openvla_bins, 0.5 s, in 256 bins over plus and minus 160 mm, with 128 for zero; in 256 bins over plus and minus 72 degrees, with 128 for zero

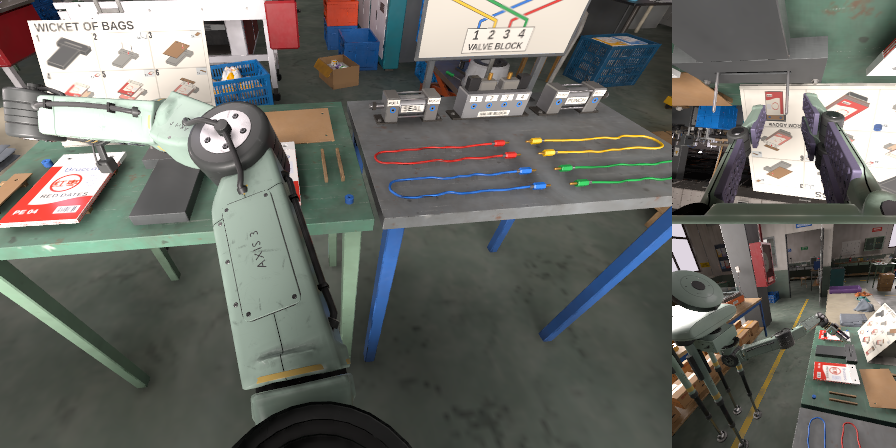R -435 -204 703, 7 -17 98, -100 0 7, 39. Base. Camera 449, 0 -70 -71

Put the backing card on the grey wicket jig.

197 120 125 117 121 80 106 128 128 128
